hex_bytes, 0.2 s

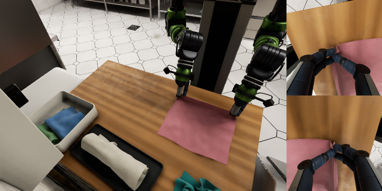R 131 561 530, 4 100 2, 44 -4 90, 0, tips 0 -6 141, 12 6 143, -12 6 144. L 323 561 415, 1 100 4, -69 3 -72, 0, tips 0 5 142, 12 -6 144, -12 -6 144. Base. Camera 600, -5 72 69, 100 7 0

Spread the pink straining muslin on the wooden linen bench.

7F98488437B87F17FBFFF8008008008008008008008008007EB7B48408427F7804FFF800800800800800800800800800800800800
